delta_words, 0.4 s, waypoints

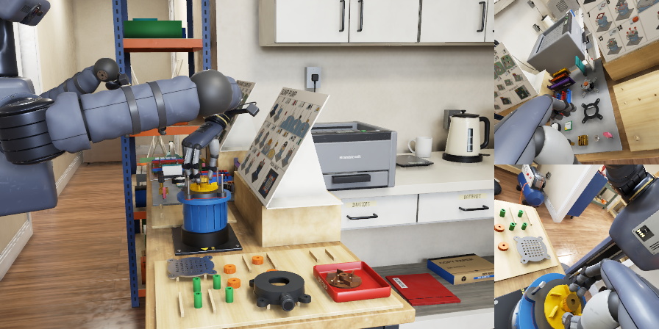R -114 273 1192, -4 100 -2, -67 -4 -74, 31, tips 15 24 125, 24 70 126, 7 69 126, -10 40 66, -21 39 60. L -320 206 1516, 0 100 0, -85 0 -53, 96, tips 15 12 123, 21 -106 124, 4 -106 125, -13 -107 122, -28 -104 102. Base. Camera 446, 0 20 98, 100 1 0

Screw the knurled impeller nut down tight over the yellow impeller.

R right 1 up 1 near 1 ccw 29 tipright 1 close 1t500500500i500499500m500500500r500500500l501500500 L left 1 B500500500
